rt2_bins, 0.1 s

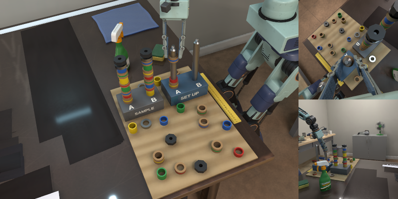R 524 108 238, 15 33 -93, 91 -41 0, 38. Camera 767 851 834, -12 -67 -74, -96 26 -8

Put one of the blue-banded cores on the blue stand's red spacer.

0 128 128 111 128 128 128 192
